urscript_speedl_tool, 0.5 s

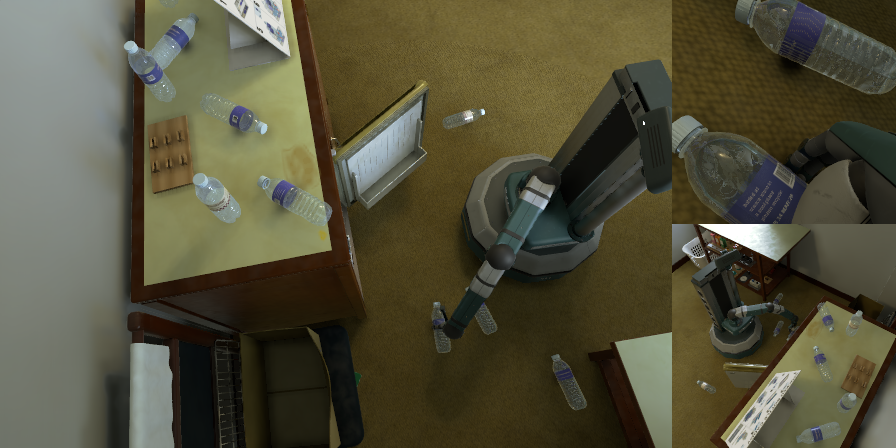R 228 1967 242, -55 83 7, 83 55 6, 54, tips 15 12 124, 21 81 125, 4 82 125. Base. Camera 2001, -11 93 35, 99 12 0

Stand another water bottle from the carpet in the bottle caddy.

speedl(in_tool([0.003, -0.020, -0.032, 0.00, 0.00, 0.00]), a=5)
rq_move(150)
set_thumb([0.000, 0.000, 0.000])
set_index([0.000, 0.000, 0.000])
set_middle([0.000, 0.000, 0.000])
set_base([0.000, 0.000, 0.000])
